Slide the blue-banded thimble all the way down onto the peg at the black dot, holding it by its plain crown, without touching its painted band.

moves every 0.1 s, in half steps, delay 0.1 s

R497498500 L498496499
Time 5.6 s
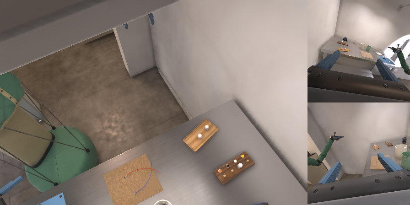C559 R379692289573507568568503427110e235758241 L465683460526509404405485473110e354753540

L502500491502498501500
R497498498 L508506479503496502500
R497498498 L517514460509492504500
L529520442512486507492
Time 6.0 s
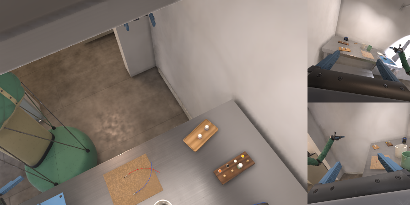C559 R379692289573507568568503427110e235758241 L469686454530514406407484468102e355751541

L536524429514482508500
L540530417517482510490
L543532412519480512500e556454505
L545532414519480512491e564460491
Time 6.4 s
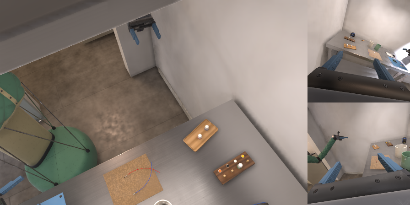C559 R379692289573507568568503427110e235758241 L478693436541528413414481453083e364743544

L543532412519480512500e570468477
L542532414519478512490e576476462
L542532414519478512500e578492446
L544532415519480512491e580502427
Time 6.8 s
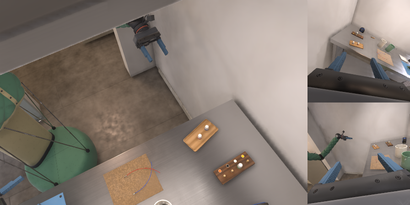C559 R379692289573507568568503427110e235758241 L488701418550544425424481438064e379738537

L544532415517480510500
L543532417517480510491
L544534415519480512500
L543532420519480512490
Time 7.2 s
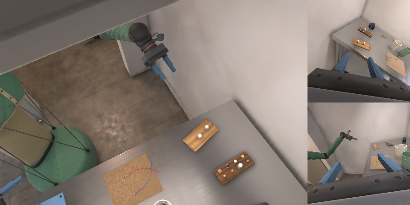C559 R379692289573507568568503427110e235758241 L499709399555557440435484426046e395739519

L543534420519478512500
L543536420519478512493
L543538420519480512500
L545538421519480512500
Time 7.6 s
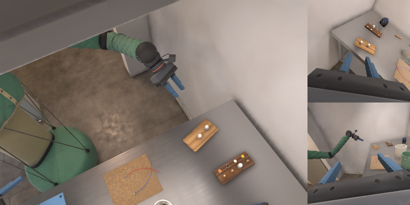C559 R379692288573507568568503427110e235758241 L509718382558570457448490415038e408738497

L547542425519480512500
L545542431517480510500
L539540444516482509500
L534538458514486508500
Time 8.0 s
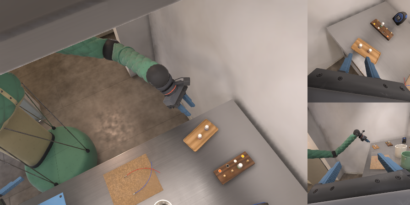C559 R379692288573507568568503427110e235758241 L518728368556579474461498408038e417735476

L525530476509490504500e515498441
L514516488
L504506498
L502500501
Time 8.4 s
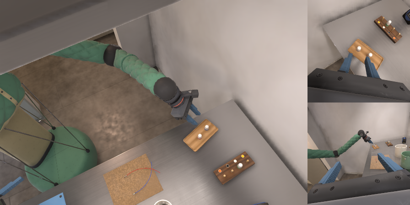C559 R379692288573507568568503427110e235758241 L521732365556580478464500407038e418735469

hold
L499498502
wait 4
L498494503
L498494506
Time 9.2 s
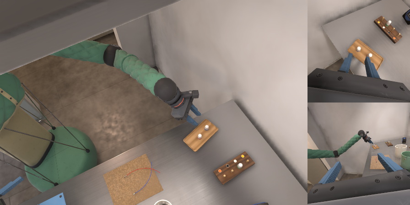C559 R379692288573507568568503427110e235758241 L521732365556580478464500407038e418735469

L498494506
hold
hold
L508508499
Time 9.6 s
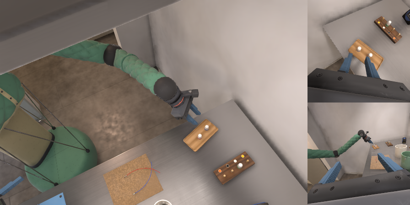C559 R379692288573507568568503427110e235758241 L521731365556580478464500407038e418735470

L522520494
L533532490
L537538488
L530534490
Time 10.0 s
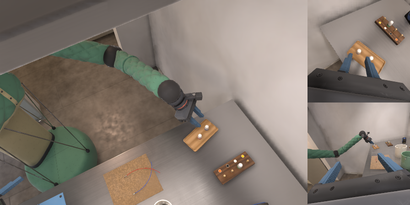C559 R379692288573507568568503427110e235758241 L528738363556580478464500407038e419735465

L522526494
L514518498
L508512499
L506506499
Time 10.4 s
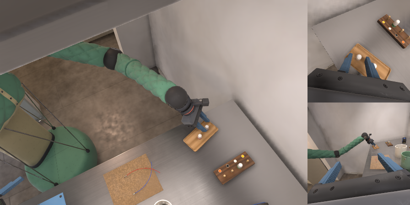C559 R379692288573507568568503427110e235758241 L532743361556580478464500407038e419735463

hold
hold
L498498503500500500476
hold
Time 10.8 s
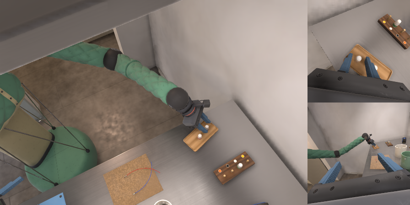C559 R379692288573507568568503427110e235758241 L532744361556580478464500407030e419735463

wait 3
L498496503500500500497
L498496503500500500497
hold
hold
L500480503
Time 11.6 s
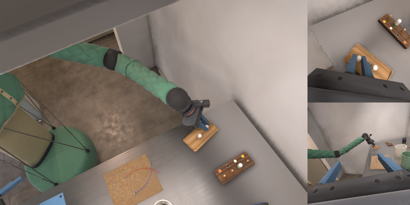C559 R379692288573507568568503427110e235758241 L532744361556580478464500407016e419735463

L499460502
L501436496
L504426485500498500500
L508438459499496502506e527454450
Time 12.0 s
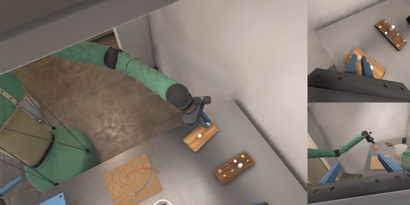C559 R379692288573507568568503427110e235758241 L533731358556580479465500406017e423730460

L515462434500496500500e530446437
L520478417500494500500e527446420
L521490416498494499500e526444422
L519496414498494499500e521444418
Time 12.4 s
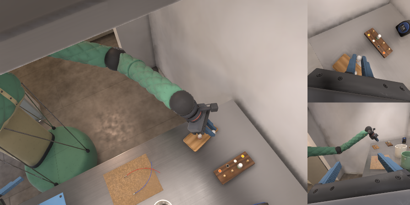C559 R379692288573507568568503427110e235758241 L538728340557580481469500405016e428719447

L520494420498494499500e520438417
L521494416498494499500e512442404
L520496417498494499500e506444399
L515506426e503448407
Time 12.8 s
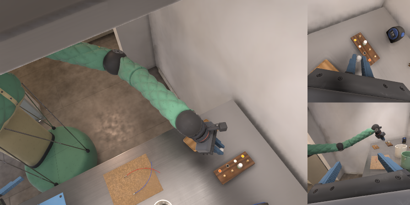C559 R379692288573507568568503427110e235758241 L542728321558580484473500404016e431706430

L512510444500498500500e495460416
L507512468
L501508488
L500504503
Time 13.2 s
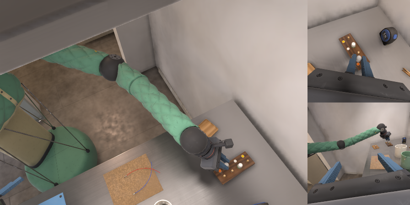C559 R379692288573507568568503427110e235758241 L544731315558580484474500404016e431702421

R499496504 L498500503498500499500
hold
hold
L499496502
